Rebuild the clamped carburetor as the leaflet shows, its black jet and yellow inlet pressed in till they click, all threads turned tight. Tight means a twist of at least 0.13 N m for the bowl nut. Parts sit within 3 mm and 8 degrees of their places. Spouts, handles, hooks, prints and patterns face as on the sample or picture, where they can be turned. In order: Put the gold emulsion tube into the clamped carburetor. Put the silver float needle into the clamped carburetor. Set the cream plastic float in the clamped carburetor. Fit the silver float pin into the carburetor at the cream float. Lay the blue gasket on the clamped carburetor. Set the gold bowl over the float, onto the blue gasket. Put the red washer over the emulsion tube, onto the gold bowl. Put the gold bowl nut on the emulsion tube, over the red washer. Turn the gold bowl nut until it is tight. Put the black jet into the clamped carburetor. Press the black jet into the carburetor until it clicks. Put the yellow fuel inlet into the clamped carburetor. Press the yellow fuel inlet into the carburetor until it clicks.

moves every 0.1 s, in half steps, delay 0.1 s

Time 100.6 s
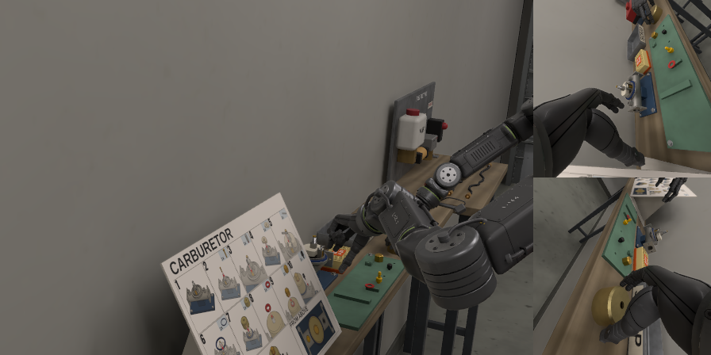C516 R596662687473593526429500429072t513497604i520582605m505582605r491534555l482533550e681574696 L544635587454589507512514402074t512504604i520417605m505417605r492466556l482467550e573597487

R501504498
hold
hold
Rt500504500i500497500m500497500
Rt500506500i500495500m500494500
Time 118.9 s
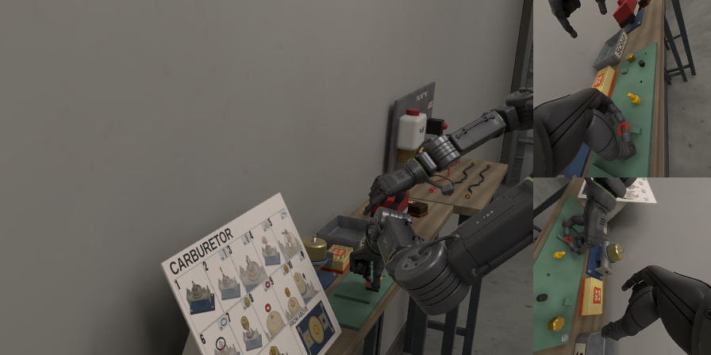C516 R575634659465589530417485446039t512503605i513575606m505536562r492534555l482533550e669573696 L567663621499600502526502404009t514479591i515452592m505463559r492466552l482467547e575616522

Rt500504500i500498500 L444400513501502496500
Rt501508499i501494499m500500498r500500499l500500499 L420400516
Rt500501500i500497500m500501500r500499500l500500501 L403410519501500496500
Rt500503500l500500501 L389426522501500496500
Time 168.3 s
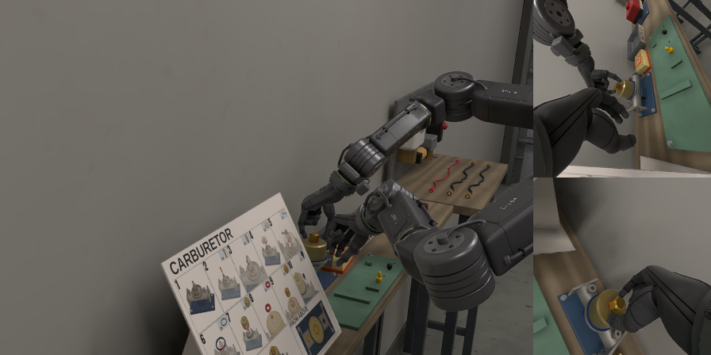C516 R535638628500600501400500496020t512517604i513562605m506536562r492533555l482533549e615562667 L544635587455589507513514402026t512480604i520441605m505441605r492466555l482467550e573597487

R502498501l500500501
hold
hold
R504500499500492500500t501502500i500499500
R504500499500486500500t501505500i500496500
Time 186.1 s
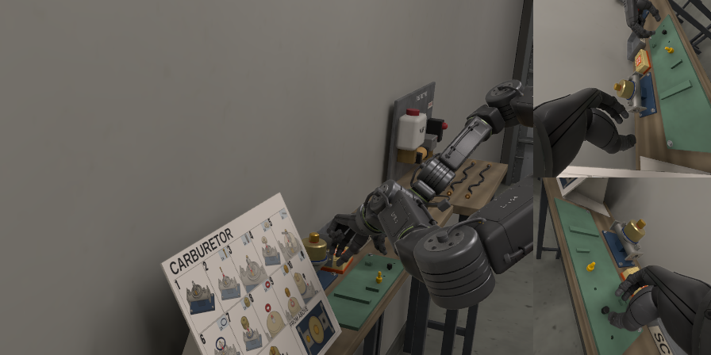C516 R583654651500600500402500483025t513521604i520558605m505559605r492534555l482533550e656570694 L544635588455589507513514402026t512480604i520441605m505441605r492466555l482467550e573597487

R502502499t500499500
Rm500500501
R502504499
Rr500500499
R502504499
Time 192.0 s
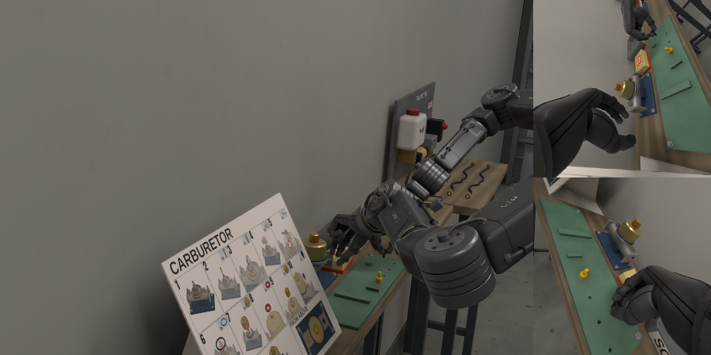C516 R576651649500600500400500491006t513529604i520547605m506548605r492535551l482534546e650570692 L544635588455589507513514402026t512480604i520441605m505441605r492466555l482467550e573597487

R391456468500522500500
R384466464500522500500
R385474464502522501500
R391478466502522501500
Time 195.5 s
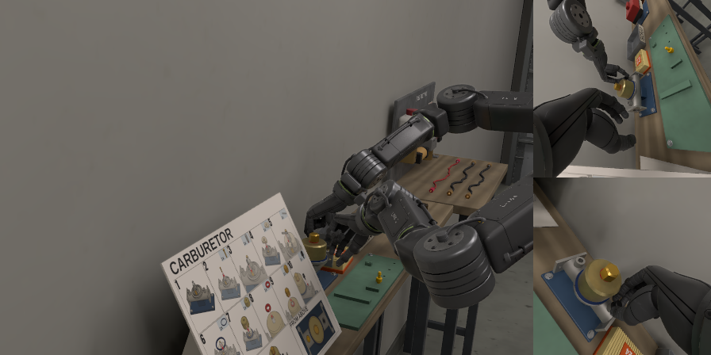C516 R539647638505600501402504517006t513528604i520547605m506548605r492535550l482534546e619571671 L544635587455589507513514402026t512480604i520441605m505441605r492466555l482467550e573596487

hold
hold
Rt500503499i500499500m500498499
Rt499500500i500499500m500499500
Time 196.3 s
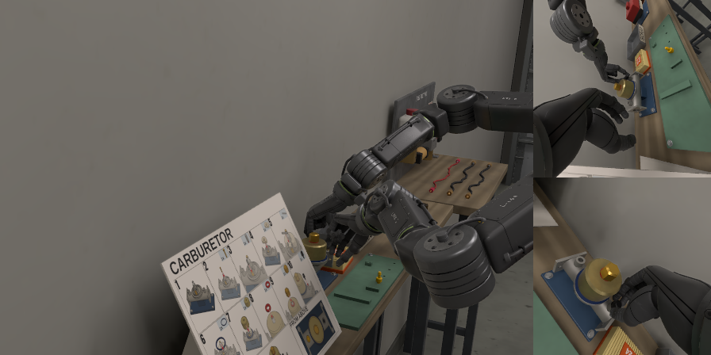C516 R539647638504600501402504517010t513526604i520549605m506550605r492535550l482534546e619571671 L544635587455589507513514402026t512480604i520441605m505441605r492466555l482467550e573596487

Rt500496500i500507500m500506500r500500502l500500501
Rt500498500
Rt500499500l500500501
Rr500500502l500500501
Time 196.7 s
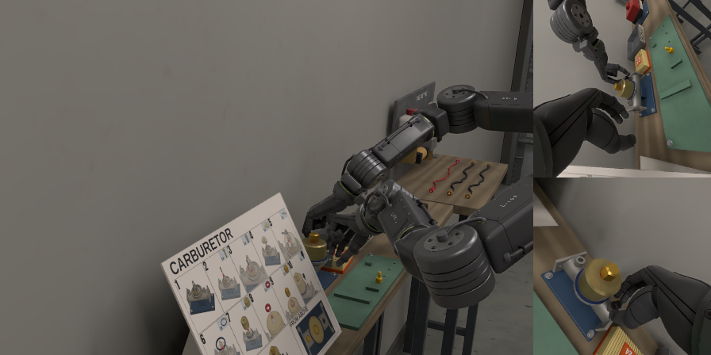C516 R539647639504600501402504517019t513523605i520555605m506555605r492535552l482534547e619571671 L544635587455589507513514402026t512480604i520441605m505441605r492466555l482467550e573596487

Rl500500501
Rl500500501
Rr500499502l501499503
hold
R502492501499500502500
R502484501499500504500
R500476500498500506500
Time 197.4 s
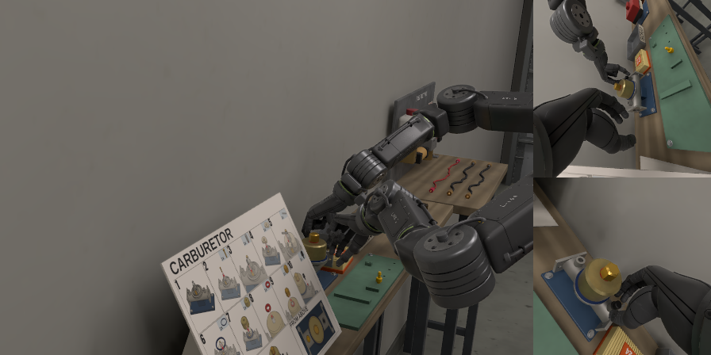C516 R539647638504600501402504517020t513523605i520556605m506556605r492534555l482533550e619571671 L544635587455589507513514402026t512480604i520441605m505441605r492466555l482467550e573596487

R493474502498500508500
R487478502
R482486503e490494491
R482496503e486496485
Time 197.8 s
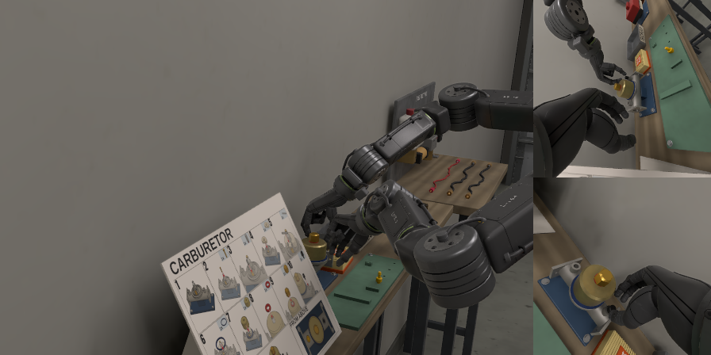C516 R538643639501600500401501517020t513523605i520556605m506556605r492534555l482533550e620570672 L544635587455589507513514402026t512480604i520441605m505441605r492466555l482467550e573597487

R489504503
R496508501
R502514501
R502516501
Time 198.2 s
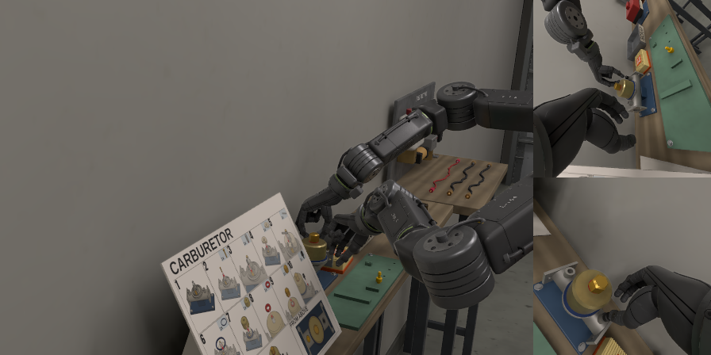C516 R535644639501600500401501517020t513523605i520556605m506556605r492534555l482533550e619570671 L544635587455589507513514402026t512480604i520441605m505441605r492466555l482467550e573597487

R502518501
R502520501
R504524501
R502528501
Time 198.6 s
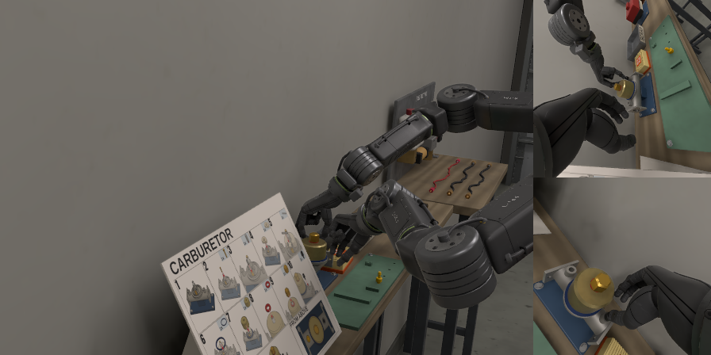C516 R536645639500600500401500517020t513523604i520556605m506556605r492534555l482533550e618571670 L544634587455589507513514402026t512480604i520441605m505441605r492466555l482467550e573597487

R501532502
hold
Rt501498501
Rt501498502
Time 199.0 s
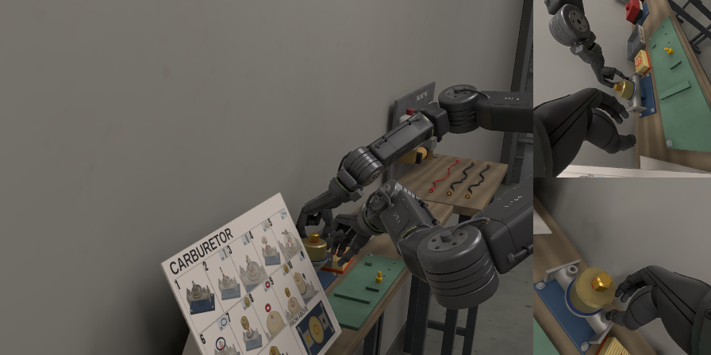C516 R536645639501600499401501517019t512524603i520556605m506556605r492534555l482533550e618571670 L545634587455589507513514402026t512480604i520441605m505441605r492466555l482467550e573597487

hold
Rt501497502
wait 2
R501526504t502496502 L501502511501500498500
R501518504 L510504522500498494500
R501504504 L523506542499496489500
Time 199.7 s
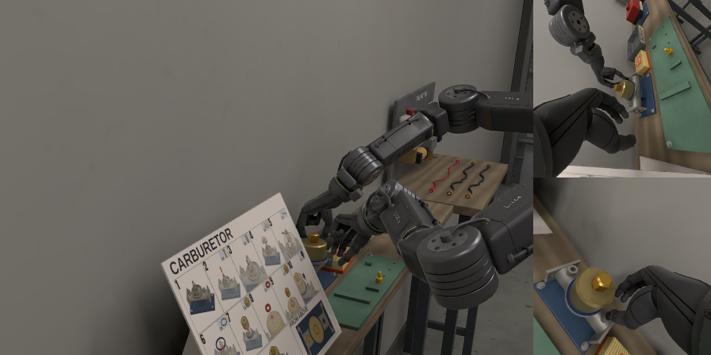C516 R536645639501600499401501517019t512525604i520556605m506556605r492534555l482533550e618571670 L545634588455589507513514402026t512480604i520441605m505441605r492466555l482467550e573597487

R501488502501500502500t502495502 L538508563498494485500
R503470503503498503500 L554510585500492479500
R508450502505494506500e509468513 L569512598499490477500
R521436506508488507500t499501500e520456525 L578512604499490475500
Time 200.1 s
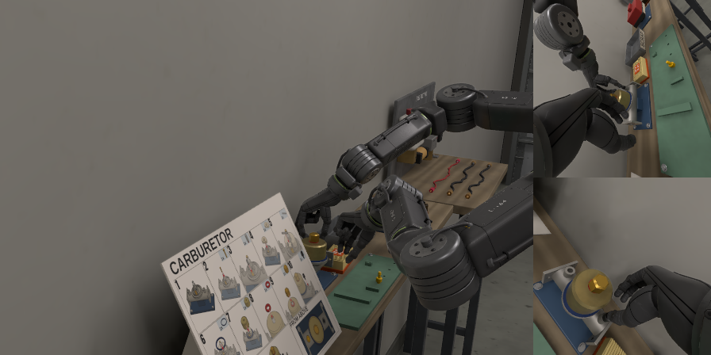C516 R535642640500600501401500516023t514520606i520556605m506556605r492534555l482533550e619569672 L552637600466594505518512402026t512480604i520441605m505441605r492466555l482467550e570604501

R538436513512480508500t499502499m500501500e530454532 L581514607499490475500
R558448523518470509500t499496499i500506500m500506500 L577518608499488475500
R575466535521464513500t499492499i500510500m500510500 L573528605500488473500
R589482543523460513500 L564540594500490473500
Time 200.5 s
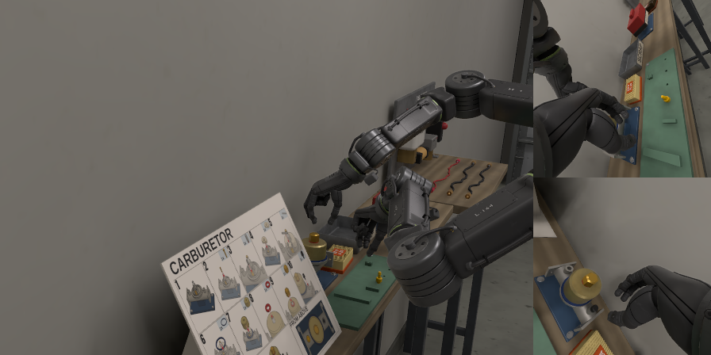C516 R541633642495600508400495504027t513519605i520559606m506559605r492534555l482533550e624563676 L564640616478597502525508404026t512480604i520441605m505441605r492466555l482467550e570610516

R599494546525460514500 L556550579500490473500
R603504545526460512500 L542554556499490477500
R602506543526458512500e599496552 L527552535500490479500
R596508541526458512500 L513540519501494484500
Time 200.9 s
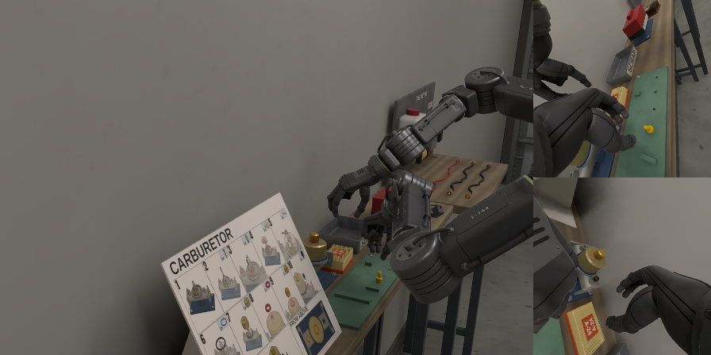C516 R556632650484597520403488480039t512514605i520566606m506566605r492534555l482533550e639561687 L573648628493600500532503405026t512480604i520441605m505441605r492466555l482467550e574615531

R589508537523458513500 L507528506501496488500
R576508531523462513500 L502514501
R562506524522466511500
R545506517517472507500 L501502498
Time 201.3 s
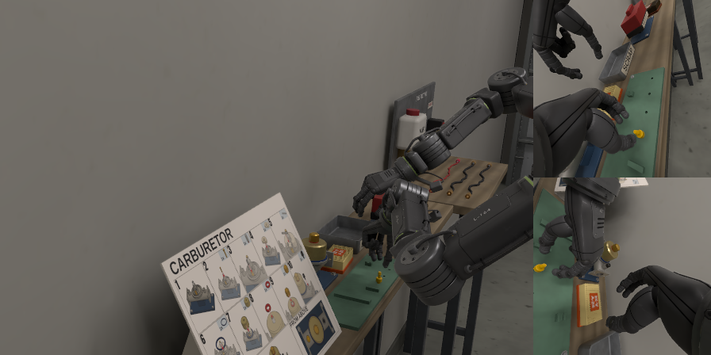C516 R571633658470591528412485455040t512514605i520566606m506566605r492534555l482533550e659562695 L574652630499600500534501406026t512480604i520441605m505441605r492466555l482467550e577617533

R528504510511480505500
R515502505507488504500
hold
hold
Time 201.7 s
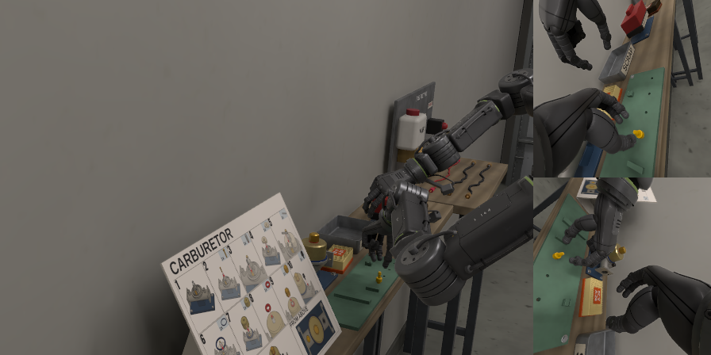C516 R574634659465589530417486446040t512514605i520566606m506566605r492534555l482533550e663562696 L574653630499600501534501406026t512480604i520441605m505441605r492466555l482467550e577618533

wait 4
R499498496 L502498494
hold
hold
hold
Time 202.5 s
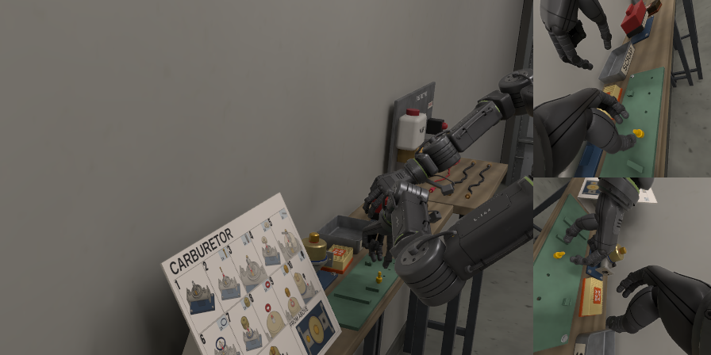C516 R574634659465589530417486446040t512514605i520566606m506566605r492534555l482533550e663563696 L574653630499600501534501406026t512480604i520441605m505441605r492466555l482467550e577618533

hold
L501506498
L501512498
L501522496499498498500
L501530496
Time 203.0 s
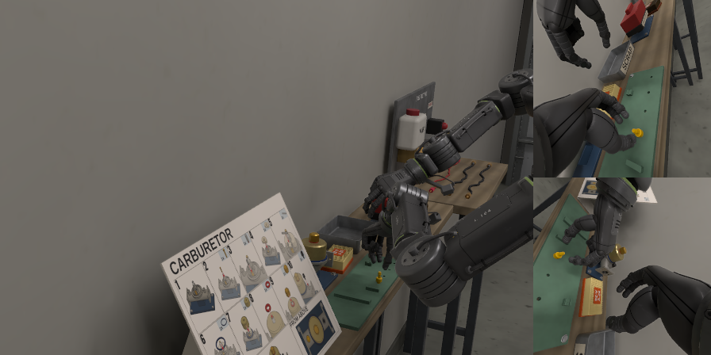C516 R574634659465589530417486446040t512514605i520566606m506566605r492534555l482533550e663563696 L574654630499600500534501406026t512480604i520441605m505441605r492466555l482467550e577618533

L501534496
L501536498
L501534498
L501530498
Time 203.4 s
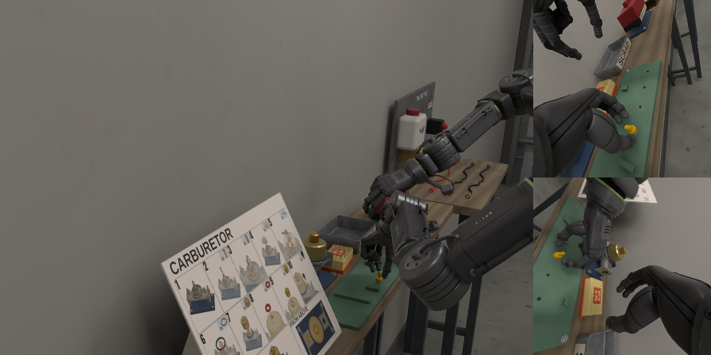C516 R574634659465589530417486446040t512514605i520566606m506566605r492534555l482533550e663563696 L574660630501600500535500406026t512480604i520441605m505441605r492466555l482467550e579619533

L501520496
L501512496
hold
hold
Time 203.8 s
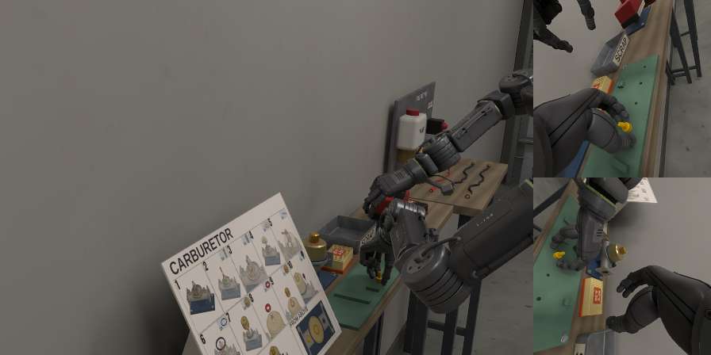C516 R574634659465589530417486446040t512514605i520566606m506566605r492534555l482533550e663563696 L574663630500600500535500406026t512480604i520441605m505441605r492466555l482467550e580621532

hold
Lt500496500i500504500m500505500
hold
Lt500496500i500504500m500505500
Lt500496500i500504500m500505500
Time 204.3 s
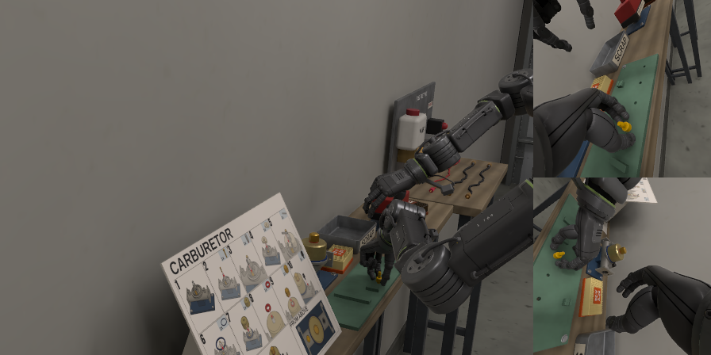C516 R574634659465589530417486446040t512514605i520566606m506566605r492534555l482533550e663563696 L574663630500600500535500406020t513477604i520444605m505445605r492466555l482467550e580621532

Li500504500m500505500
Lt500497500i500504500m500505500
Lt500496500i500504500m500505500
Lt500496500i500504500
